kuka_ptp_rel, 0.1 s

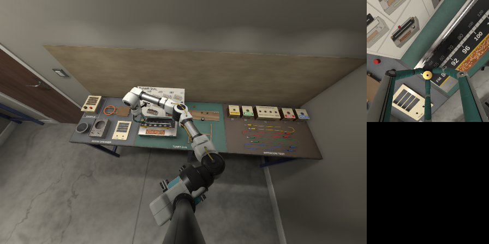R joints 78 14 -72 51 -108 94 64, 673 -39 116, -1 0 -100, -87 49 1, 29, tips 0 -21 199, 18 11 200, -18 10 199. Torso joints 436. Base. Head -35 62. Camera 37 -42 1080, 38 -26 -89, -57 -82 0

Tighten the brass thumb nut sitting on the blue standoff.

PTP_REL {A1 0.24, A2 0.35, A3 -0.59, A4 0.34, A5 0.88, A6 -0.45, A7 -12.98}
GRIP(28.7)
